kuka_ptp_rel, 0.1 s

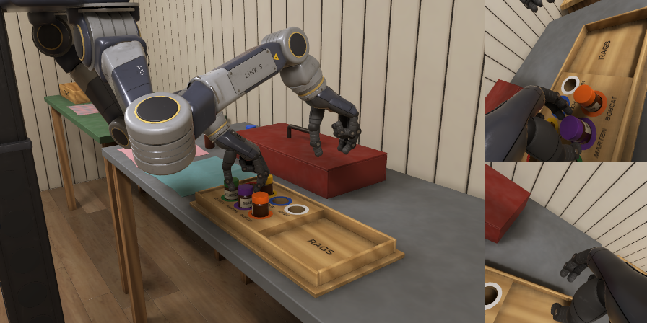R joints 91 68 -78 107 57 -73 22, 450 -424 204, 0 0 -100, 98 -20 0, 42, tips 15 18 124, 24 75 125, 6 76 125, -10 40 66, -21 39 60. L joints -35 35 -39 81 1 -77 35, 361 -228 81, 0 0 -100, -77 64 0, 44, tips 15 -18 124, 24 -76 126, 6 -76 125, -10 -40 66, -22 -39 60. Torso joints 615. Base. Camera -177 -1068 474, 51 80 -32, 84 -55 -4

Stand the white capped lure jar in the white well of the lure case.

R: PTP_REL {A1 2.49, A2 -0.39, A3 0.17, A4 0.16, A5 0.63, A6 0.04, A7 -1.58}
L: PTP_REL {A1 0.24, A2 1.30, A3 0.68, A4 2.05, A5 0.94, A6 -3.02, A7 -0.88}
L: GRIP(45.8)
